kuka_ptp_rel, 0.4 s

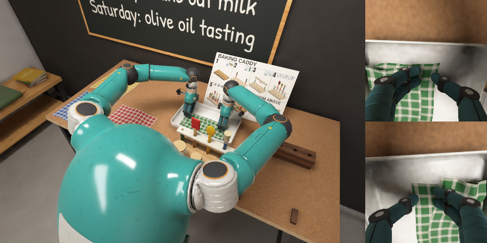R joints 100 42 -77 77 88 -83 -127, 566 -96 21, -3 0 -100, -100 -4 3, 25, tips 0 -22 145, 12 21 146, -12 21 146. L joints 100 43 -77 76 -90 84 56, 566 102 21, -5 0 -100, 100 3 -5, 17, tips 0 17 145, 12 -17 146, -12 -16 146. Torso joints 420. Base. Camera -202 -295 828, 61 35 -71, 50 -87 0

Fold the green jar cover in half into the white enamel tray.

R: PTP_REL {A1 -0.02, A2 -0.06, A3 -0.01, A4 -0.07, A5 -0.05, A6 0.03, A7 -0.02}
R: GRIP(25.1)
L: PTP_REL {A1 -0.20, A2 0.71, A3 -0.01, A4 1.71, A5 -0.12, A6 -0.11, A7 0.98}
L: GRIP(29.8)
L: SET_thumb({thumb_x 0.0, thumb_y 8.7, thumb_z -0.5})
L: SET_index({index_x 0.0, index_y -5.9, index_z 0.0})
L: SET_middle({middle_x 0.0, middle_y -6.4, middle_z 0.0})
